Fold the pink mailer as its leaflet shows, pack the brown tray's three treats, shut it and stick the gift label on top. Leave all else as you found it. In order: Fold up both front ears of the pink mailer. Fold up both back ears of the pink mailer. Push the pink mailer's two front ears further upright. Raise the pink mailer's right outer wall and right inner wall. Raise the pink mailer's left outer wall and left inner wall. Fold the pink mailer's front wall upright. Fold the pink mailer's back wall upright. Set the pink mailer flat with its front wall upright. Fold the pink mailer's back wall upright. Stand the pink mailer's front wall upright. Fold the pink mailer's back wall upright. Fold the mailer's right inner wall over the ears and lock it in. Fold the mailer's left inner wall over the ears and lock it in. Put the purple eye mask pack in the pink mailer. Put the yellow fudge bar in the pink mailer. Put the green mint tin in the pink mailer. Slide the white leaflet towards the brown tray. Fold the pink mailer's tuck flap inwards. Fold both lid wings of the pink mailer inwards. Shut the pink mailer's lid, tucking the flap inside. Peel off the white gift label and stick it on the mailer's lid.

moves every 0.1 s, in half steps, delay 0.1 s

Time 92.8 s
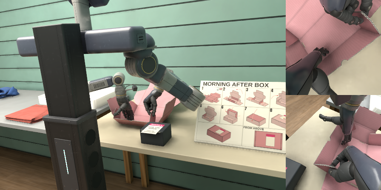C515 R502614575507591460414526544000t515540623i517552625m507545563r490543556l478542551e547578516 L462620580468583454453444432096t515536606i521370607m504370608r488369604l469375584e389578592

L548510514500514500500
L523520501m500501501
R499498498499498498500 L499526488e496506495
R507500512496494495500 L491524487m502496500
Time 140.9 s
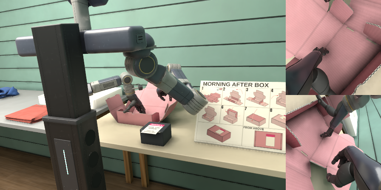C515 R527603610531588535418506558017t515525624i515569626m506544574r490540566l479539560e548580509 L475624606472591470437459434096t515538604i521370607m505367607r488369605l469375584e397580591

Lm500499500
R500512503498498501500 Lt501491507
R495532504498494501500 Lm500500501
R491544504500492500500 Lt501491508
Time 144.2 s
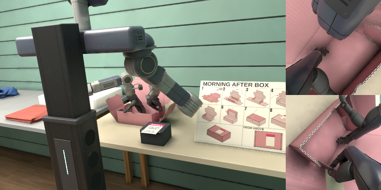C515 R514618601553582522427531561000t516538624i517550625m506544565r490540558l479541552e542585510 L476624607472591470437459434096t515538604i521370607m504370608r488369605l469375584e397580591

R497536485
R500526493
Rr499501499 Lt501487510
hold
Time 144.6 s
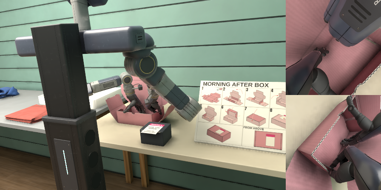C515 R513621599553582523427530561000t514537624i517550625m506545563r491541557l478541551e541587508 L475624606472591470437459434096t515538604i521370607m504370608r488369605l469375584e397580591

hold
Rr500501499 L495520506513488491500t501486510m500502502
L494506512523478483500
L492500516529474479500m500499499
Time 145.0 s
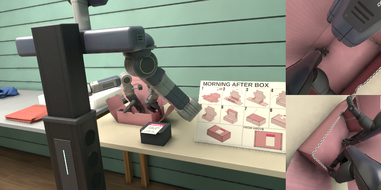C515 R513621599553582522427530561000t513537624i517550625m506545563r490542556l478542551e541587508 L475623607477594474440465428096t514537604i521370607m504373611r488369605l469375584e395582590

L491496519529472479500m500497498
L490494520530472480500t503486510m499495497
L488494521531472482500m498494496r499499499
L487494519530470483500m498493495e474524467
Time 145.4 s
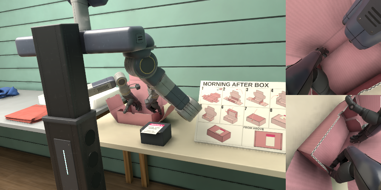C515 R513621599553582522427530561000t513537624i517550625m506545563r490542556l478541551e541587508 L473620610490598485451482415096t513537605i521370607m506375612r488370605l469375584e391585586

L487492519531470485500t504487510m497491494
L487490517532470486500m497490493
L486492515529470489500m498489493
L484500512520470493500t504489507m499492495
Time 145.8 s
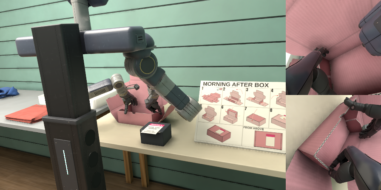C515 R513621599553582522427530561000t514537624i517550625m506545563r490542556l478541551e541587508 L471617613500600502469502405096t515534608i521370607m503370608r487369604l469375584e388589581

L483508510508470497500t503491506
L489518508496480501500t503491506m501502502
L496526508490492503500t503491506m501505503
Lt503491506m501505503
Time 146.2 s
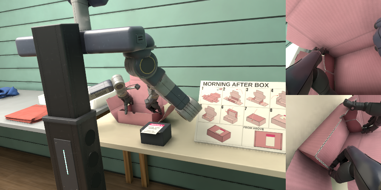C515 R513621599553582522427530561000t514537624i517550625m506545563r490542556l478541551e541587508 L468617614501600503484503401096t515535607i521370607m503365604r487369604l469375584e389591578

Lt503492506m501506505
Lm501507506
Lm501508507
R502502503500500500500 L500522503t502491506m501508507
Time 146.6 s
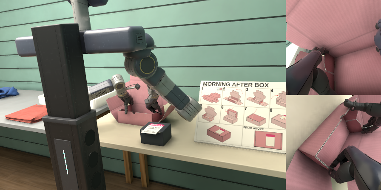C515 R513621599553582522427530561000t513537624i517550625m506545563r490542556l478541551e541587508 L468617614501600504484504401096t516536607i521370607m504365604r487369604l469375584e389591578

Lt502491506m501509507
Lm501510508
R500506500 Lm501512508
R500502503500500500500 Lm501512508
Lm501513508
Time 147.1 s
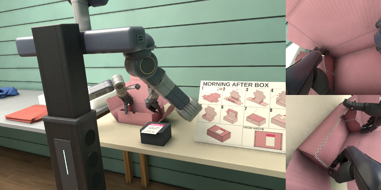C515 R513621599553582523427530562000t515537624i517550625m506545563r490542556l478541551e541587508 L468617614501600504484504401096t515536606i521370607m504365606r487369604l469375584e389591578

R501502502 Lm501514508
Lm502515509
hold
Lm502516509
Rt501514495i502487494 Lm501517509
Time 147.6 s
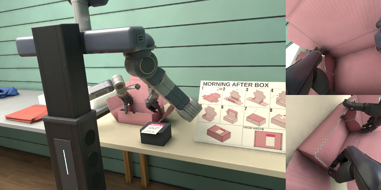C515 R513621599552582523427529562000t515537624i517550625m506545563r490542556l478541551e541587508 L468617615501600505484505401096t515537606i521370607m504366606r487369604l469375584e389591578

Rt500501500i500499500
Rt500499500i500501500 Lm501518509
Rt500498500i500502500
Rt500497499i500503499 Lm502518509
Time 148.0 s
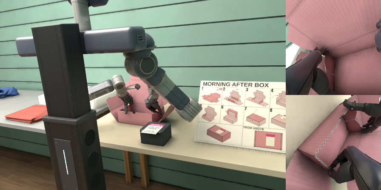C515 R513621599552582523427529562000t515534625i517551625m506545563r490542556l478541551e541587508 L468617615501600505484505401096t515537606i521370607m504367607r487369604l469375584e389591578

Rt500494500i499510500m500500502r500499502l500499502 Lm502519509
Rt500492500i498514500m500499505r500499504 Lt502490507
Rt500495500i498511501m500497506l500498505 Lm501520509
Rt500499500m500499506r500499506l500499503
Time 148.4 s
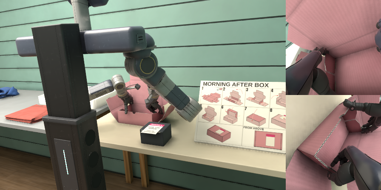C515 R513621599553582523427530562012t515527624i515564625m506543567r490541559l478540554e541587508 L468617615501600505485505401096t515537606i521370607m504367607r487369604l469375584e389591578

Rm500501504r500499505
R500490500494500499500m500501504r500499505l501500502 Lm501521509
R500468497493500500500m500500502r500500502
R501444494t500493500i500507500m500500502r500500502
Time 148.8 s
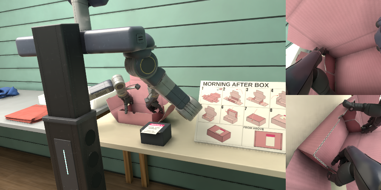C515 R513619599553582521427531561012t515528624i515565625m507544572r490540565l478539557e542586509 L468617615501600505484505401096t515537606i521370607m504368607r487369604l469375584e389591578

R504430492500502503500t500484500i500516500m500500502l500500502 Lm502522509
R513428488502508506500t501477500i500523500
R525440474503518515500t500474500i500526500
R537454463505524521500t501477499i501521499l500500501 Lm501521509
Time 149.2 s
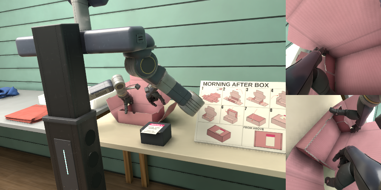C515 R515604596550584520428528564039t515510625i515585626m507543574r490540566l478539559e545582512 L468616615501600505484506401096t515537606i521370607m504370608r487369604l469375584e389591578

R541464458507526522500t500484499i500515498
R541470458507526522500t500490498i500509498e500516446 Lm501518508
R539478459505526524500t500495499 Lm501516508
R540484460505526524500 Lm501514508
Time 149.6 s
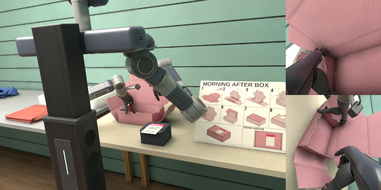C515 R524596585537592515441510580071t515489623i515606624m507543574r490540566l478539559e545586498 L468616615501600506484506401096t515537606i521370607m504374609r487369604l469375584e389591578

R539492462507526522500 Lt501490507
R539498459507526522500 Lm501513508
R539502459507524522500 Lm501512507
R540506460505524521500 Lm501512507
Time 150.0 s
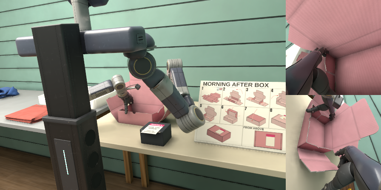C515 R532595575523596515456496590072t515488623i515606624m507543574r490540566l478539559e537593486 L468616615501600507485507401096t515536606i521370607m504373610r487369604l469375584e389591578

R540510460504526522500 Lm501511507
R539512459505526524500 Lm501510507
R538516460507526522500 Lt502492506
R532514469505520516500 Lm501510506
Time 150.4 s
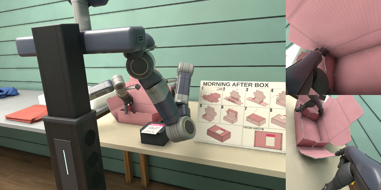C515 R539597566511598517474487596072t515488623i515606624m507543574r490540566l478539559e528598480 L468616614501600507485507401096t514536607i521370607m504372610r487369604l469375584e389591578

R515508487502510509500 Lt503492506m501510506
hold
R501502504 Lm501510506
Lt503493505m501509505
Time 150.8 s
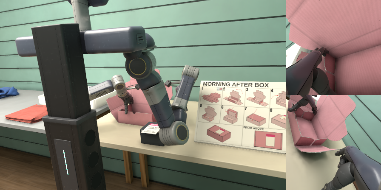C515 R542598563506598518481484597072t515488623i515606624m507543574r490540566l478539559e521601478 L468616614501600507484507401096t515536607i521370607m504371609r487369604l469375584e389592578

hold
Ri502500500m499501510r500500503l501499501
Ri504500500m498508529r499499520l502496511 Lm501510506
Ri505500500m498535546r497521548l499507536
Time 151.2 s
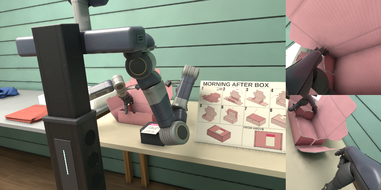C515 R542598563506598518481484597072t515488623i516605624m506543580r490540568l479539560e521601478 L468616614501600506484506401096t515536606i521370607m504369608r487369604l469375584e389592578

Ri504501500m498554539r495556551l495538547
Rm499549520r498560533l491564531
Rm500532504r500542508l494557507
Rm500515500r502517498l498528495
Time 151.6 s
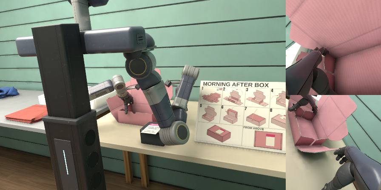C515 R542598563506598518481484597096t515488623i521606624m504596625r486593624l472585610e521601478 L468616615501600506484506401096t515536606i521370607m504369608r487369604l469375584e389591578

Rr501510498l500511495
R500508503t500507501i500488501m500489500r500494499l501493503 Lt503493505
R498524504503500500500t500511501i500483501m500488500r500488500l501490504e472510496
R496538505t500514501i500486501m500488500l500494503
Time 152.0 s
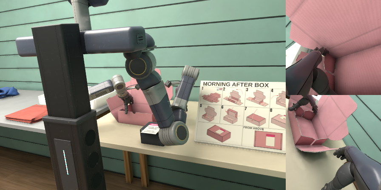C515 R542599563506598518481484597093t515492624i521599625m504599625r488599622l473597606e521601478 L468616615501600506484506401096t515536606i521370607m504369608r487369604l469375584e389591578

R496544505503502500500t500506500l500498501
R496544505504502502500t500505500m500495500r500498500 Lm500512506
R498542504506500501500t500506500i500496500m500498500
R492526509502498499500t500503500i501500500m500498500 Lt502493505
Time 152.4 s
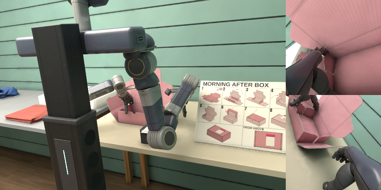C515 R542609564505597522482479596071t515503624i521589626m504590625r488591622l473592608e505605479 L468616615501600506484506401096t515536606i521370607m504369607r487369604l469375584e389592578

R477496517494494499500i500501500 Lm500512507
R468472524492490499500i500502500
R467464526489486498500 Lm500513507
R469466528486482498500
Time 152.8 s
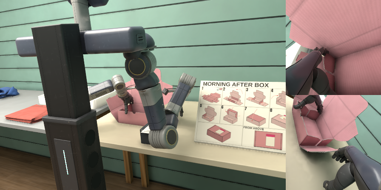C515 R536605567505598517475485596070t515505624i521589626m504590625r488590622l473591608e516603479 L468616615501600506484506401096t515536606i521370607m504369607r487369604l469375584e389592578

R471472529485476496500
R475476531484472495500 Lm500513508
R477476529484470495500
R477478529484470495500e578446549
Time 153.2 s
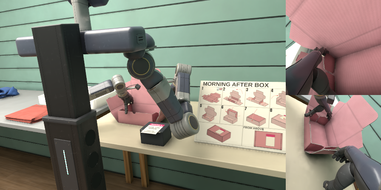C515 R530599573507600506456498590070t515504624i521589626m504590625r488590622l473591608e537593486 L469616615501600506484506401096t515536606i521370607m504369607r487369604l469375584e389592578

R477480529481470494500
R479482528480472493500 Lm500514508
R479484528482474489500
R479486528481474487500
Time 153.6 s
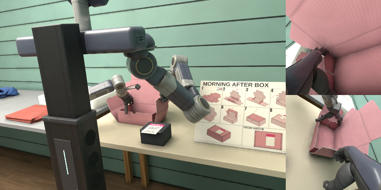C515 R526595578513599493438513578070t515504624i521589625m504589625r488590622l473591608e550581500 L469616615501600506484506401096t515537606i521370607m504369608r487369604l469375584e389592578

R479488528479474485500
R480488530479476485500 Lt502493505
R480490527481478487500 Lm500514508
R479492525483480487500
